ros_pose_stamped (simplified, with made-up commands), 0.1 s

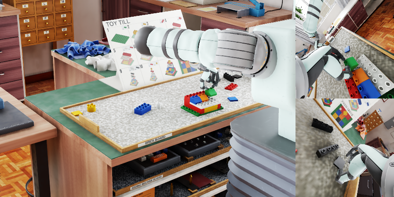R 628 -390 22, 0 0 -100, 100 9 0, 30, tips 13 10 91, 13 69 91, 5 37 62. L 458 -64 75, 0 0 -100, 0 100 0, 12, tips 14 -22 91, 14 -55 91, 5 -37 54. Camera -785 1135 723, 75 -55 -37, -59 -81 1
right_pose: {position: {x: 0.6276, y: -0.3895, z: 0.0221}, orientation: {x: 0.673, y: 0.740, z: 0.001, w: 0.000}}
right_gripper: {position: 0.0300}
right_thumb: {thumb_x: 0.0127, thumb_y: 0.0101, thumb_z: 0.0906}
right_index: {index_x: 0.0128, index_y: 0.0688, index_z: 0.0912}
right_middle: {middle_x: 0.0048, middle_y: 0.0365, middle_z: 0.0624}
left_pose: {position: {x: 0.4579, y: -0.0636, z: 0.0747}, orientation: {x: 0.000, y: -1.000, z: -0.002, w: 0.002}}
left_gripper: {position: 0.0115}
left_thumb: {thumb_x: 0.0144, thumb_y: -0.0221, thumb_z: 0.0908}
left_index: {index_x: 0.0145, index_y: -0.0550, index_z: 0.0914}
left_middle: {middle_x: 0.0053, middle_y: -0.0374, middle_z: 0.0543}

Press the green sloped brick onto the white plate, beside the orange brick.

right_pose: {position: {x: 0.6278, y: -0.3894, z: 0.0222}, orientation: {x: 0.674, y: 0.739, z: 0.002, w: 0.001}}
right_gripper: {position: 0.0297}
right_thumb: {thumb_x: 0.0126, thumb_y: 0.0097, thumb_z: 0.0903}
right_index: {index_x: 0.0133, index_y: 0.0681, index_z: 0.0910}
right_middle: {middle_x: 0.0047, middle_y: 0.0365, middle_z: 0.0625}
left_pose: {position: {x: 0.4573, y: -0.0633, z: 0.0651}, orientation: {x: -0.001, y: -1.000, z: -0.002, w: 0.001}}
left_gripper: {position: 0.0000}
left_thumb: {thumb_x: 0.0141, thumb_y: -0.0236, thumb_z: 0.0891}
left_index: {index_x: 0.0149, index_y: -0.0502, index_z: 0.0895}
left_middle: {middle_x: 0.0054, middle_y: -0.0374, middle_z: 0.0542}
